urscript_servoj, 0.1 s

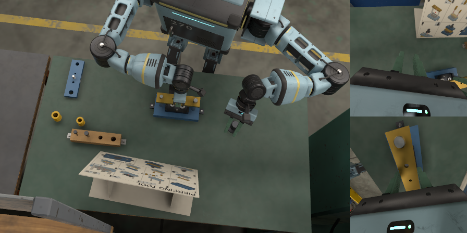R joints 103 7 -88 104 -95 93 -8, 370 40 977, 0 -1 -100, 97 25 0, 44. L joints 105 70 -80 134 -116 78 61, 460 281 1066, 57 -6 -82, -9 -100 0, 25. Torso joints 467. Base. Camera 946 157 2349, -34 -7 -94, -35 94 5
servoj([1.7953, 0.1307, -1.5358, 1.8161, -1.6651, 1.6288, -0.1443]) # right
rq_move(153) # right
servoj([1.8361, 1.2228, -1.3916, 2.3468, -2.0250, 1.3590, 1.0641]) # left
rq_move(198) # left
set_torso([0.467])
set_base([0.000, 0.000, 0.0000])

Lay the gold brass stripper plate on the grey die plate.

servoj([1.7601, 0.1347, -1.5703, 1.8134, -1.7096, 1.5981, -0.1479]) # right
rq_move(177) # right
servoj([1.8361, 1.2234, -1.3915, 2.3481, -2.0252, 1.3593, 1.0649]) # left
set_base([0.000, 0.000, 0.0002])
